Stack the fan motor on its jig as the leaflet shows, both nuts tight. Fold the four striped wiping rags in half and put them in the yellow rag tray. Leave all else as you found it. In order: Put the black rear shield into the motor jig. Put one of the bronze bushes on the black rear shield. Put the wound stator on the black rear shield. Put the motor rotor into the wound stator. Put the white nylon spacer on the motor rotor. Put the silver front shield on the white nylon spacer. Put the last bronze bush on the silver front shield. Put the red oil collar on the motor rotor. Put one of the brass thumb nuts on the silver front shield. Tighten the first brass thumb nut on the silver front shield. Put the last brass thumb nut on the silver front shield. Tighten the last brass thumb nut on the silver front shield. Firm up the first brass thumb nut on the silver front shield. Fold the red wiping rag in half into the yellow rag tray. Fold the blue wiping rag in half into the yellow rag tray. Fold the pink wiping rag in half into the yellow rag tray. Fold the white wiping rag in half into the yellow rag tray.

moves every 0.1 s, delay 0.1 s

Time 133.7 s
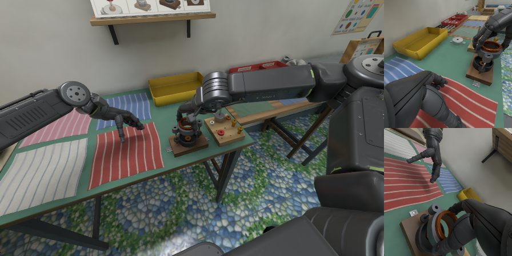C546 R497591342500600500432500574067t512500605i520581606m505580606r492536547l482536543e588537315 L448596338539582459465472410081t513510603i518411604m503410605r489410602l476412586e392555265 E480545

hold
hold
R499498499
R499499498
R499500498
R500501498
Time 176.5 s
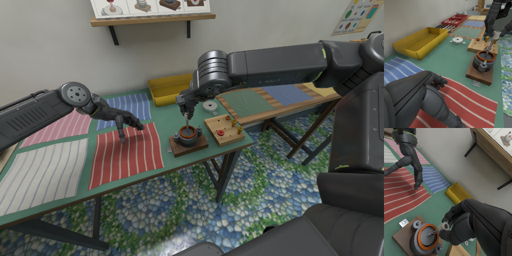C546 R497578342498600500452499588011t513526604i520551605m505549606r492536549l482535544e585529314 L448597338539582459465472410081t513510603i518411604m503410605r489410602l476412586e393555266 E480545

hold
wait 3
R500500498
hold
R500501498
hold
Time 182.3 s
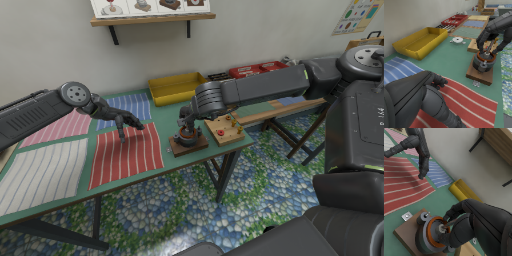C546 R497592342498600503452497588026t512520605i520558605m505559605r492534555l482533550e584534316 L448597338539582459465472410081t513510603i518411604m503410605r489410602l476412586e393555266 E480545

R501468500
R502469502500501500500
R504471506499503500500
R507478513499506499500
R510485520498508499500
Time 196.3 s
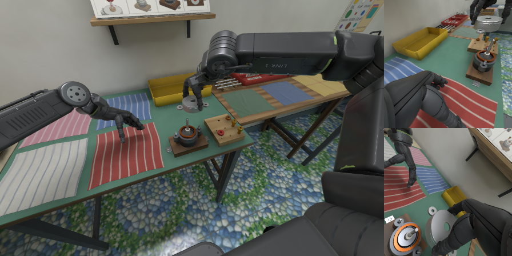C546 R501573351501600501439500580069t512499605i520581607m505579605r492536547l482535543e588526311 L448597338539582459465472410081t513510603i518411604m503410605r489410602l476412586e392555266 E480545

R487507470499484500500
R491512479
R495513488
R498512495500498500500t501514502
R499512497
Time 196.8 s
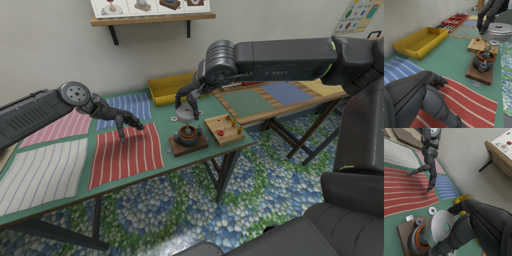C546 R497576342501600500427500568069t512499605i520581607m505579605r492536547l482535543e588528312 L448597338539582459465472410081t513510603i518411604m503410605r489410602l476412586e393555266 E480545

R500512499
R500513499
R500514499
R500514499
R500515498
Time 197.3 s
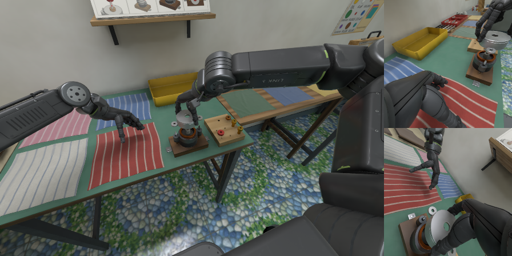C546 R497581342501600500427500568069t513498606i520581607m505579605r492536547l482535543e588530313 L448597338539583459465472410081t513510603i518411604m503410605r489410602l476412586e392555266 E480545

R500514498e499502502
R501515498
R500513499
R500511499
hold
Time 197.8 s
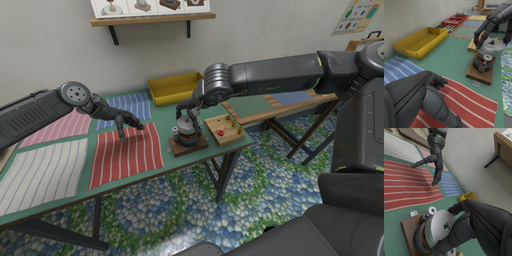C546 R497587342501600500427501568069t513498606i520581607m505579605r492536547l482535543e588531313 L448597338539583459465472410081t513510603i518411604m503410605r489410602l476412586e392555266 E480545

R500503499
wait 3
R501499499
hold
R501500499
R500501499
R500502499
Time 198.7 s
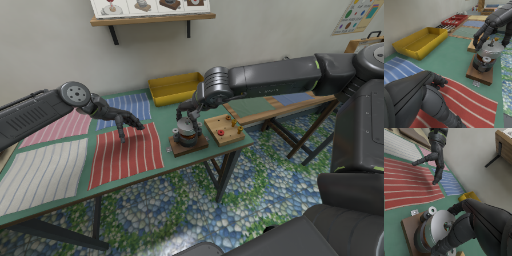C546 R497589342501600500427500568069t513498606i520581607m505579605r492536547l482535543e588532314 L448597338539582459465472410081t513510603i518411604m503410605r489410602l476412586e392555266 E480545

R500502499
R500502499
R500503498
R500504498
R500504498
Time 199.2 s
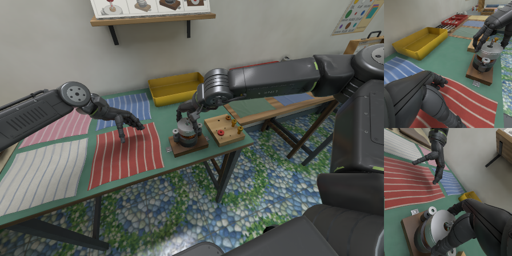C546 R497590342501600500427500568069t513498606i520581607m505579605r492536547l482535543e588533314 L448597338539582459465472410081t513510603i518411604m503410605r489410602l476412586e392555266 E480545

hold
hold
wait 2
R500500499
R500502499
R500504499
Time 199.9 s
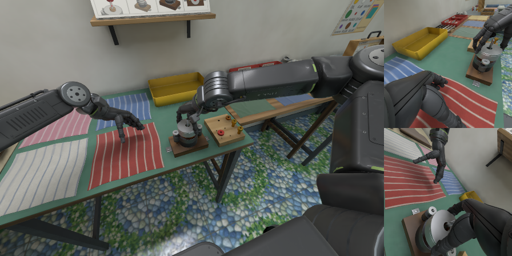C546 R497591342501600500427500568069t513498606i520581607m505579605r492536547l482535543e587533314 L448597338539582459465472410081t513510603i518411604m503410605r489410602l476412586e392555266 E480545

R500505499
R500505499
R500505499
R500504499
R500503499
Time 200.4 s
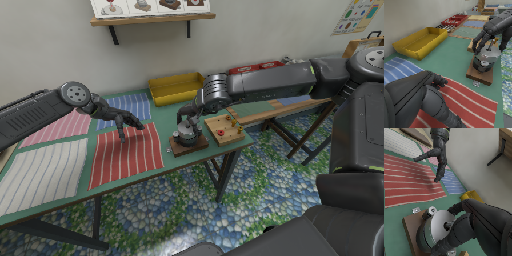C546 R497593342501600500427500568069t513498606i520581607m505579605r492536547l482535543e587534315 L448597338539582459465472410081t513510603i518411604m503410605r489410602l476412586e392555266 E480545

R500502499
Rt500514501i500497501m499488500
hold
hold
R501500499t500510501i500497501m500491500
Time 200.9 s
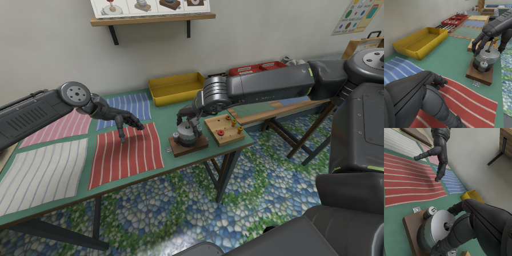C546 R497594342501600500427500568069t513499606i520582607m505579606r492536547l482535543e587535315 L448597338539582459465472410081t513510603i518411604m503410605r489410602l476412586e392555266 E480545

Rt500503501i500499500m501497500
Rt500499500i500501500m500501500
Ri500502500m500502500
Rt500499500m500502500
Rt500499500m500502500
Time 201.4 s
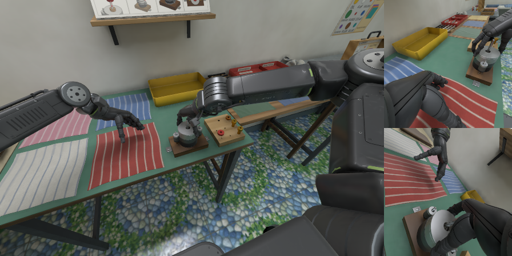C546 R497595342501600500427500568074t513496605i520583606m504581606r492536547l482535543e587535315 L448597338539582459465472410081t513510603i518411604m503410605r489410602l476412586e392555266 E480545

Rt500498500m500503500
Rm500502500
Ri500501500
hold
hold
Rt500501500
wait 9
R500494499
R500488499
R500480499t500499500i500501500m500503500r500500501l500500501
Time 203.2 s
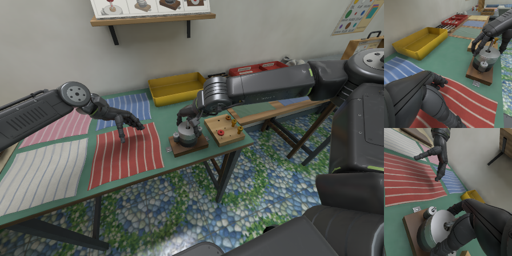C546 R497594342501600500427500568076t513495605i520584606m504583606r492536547l482535543e587535315 L448597338539582459465472410081t513510603i518411604m503410605r489410602l476412586e392555266 E480545

R500474499t500497499i500503499m501505499r500498503l500499503
R500470498t500496499r500497504l501497504
R500468499i500503499r500499504l500499503
R503469501500501500500i500503499m500501500r500500502e502487494
R507472504500504500500t500499500r500500502l500500501
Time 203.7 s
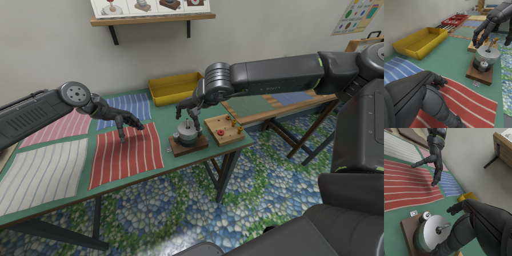C546 R497585342501600500427500568081t513492604i520585606m505588605r492534551l482533546e588531313 L448597338539582459465472410081t513510603i518411604m503410605r489410602l476412586e392555266 E480545

R514480509500508500500t500499500l500500501
R519489513500511500500r500500502l500500501
R524495516500514500500r500500502l500500501
R525498517500514501500r500500503l501499503
R522499515500513500500
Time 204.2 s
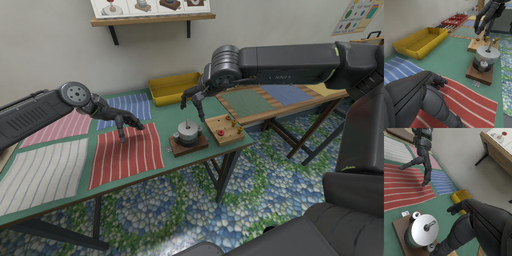C546 R502578346500600500434500575081t513490604i520587605m505589605r492534554l482534548e591529310 L448597338539582459465472410081t513510603i518411604m503410605r489410602l476412586e393555266 E480545

R517499511500510500500l500500501
R511499506500507500500l500500501
hold
hold
hold
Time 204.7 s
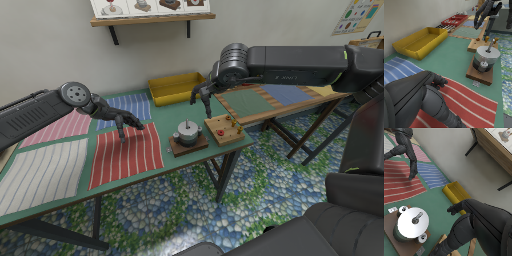C546 R509578351500600500444500583081t513490604i520587605m505589605r492534556l482533550e594531309 L448597338539582459465472410081t513510603i518411604m503410605r489410602l476412586e392555266 E480545

hold
R503500501500502500500t500502501i500498500m500497500
R506502504500505500500t500508501i500493500m500491500
R511504507500509500500t500512501i500490500m500488500
R515505509501513500500i500492499m500488500
R517506511501515500500i500492499m500488500
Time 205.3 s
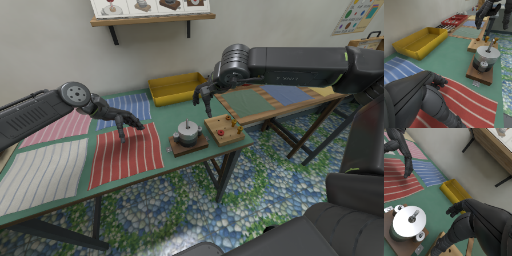C546 R511579352500600500449500586068t513498605i520577606m505579605r492534556l482533551e595532308 L448597338539582459465472410081t513510603i518411604m503410605r489410602l476412586e392555266 E480545

R518506511500516500500t500504499i500489500m500488500e502500498
R519507512500516499500t500503498i500488500m500489500
R519507512500515499500t500508499i500495500m500495500
R519507512501515499500t500511500i500495500m500496500
R519507511500516500500t500502500i500498500l500500499
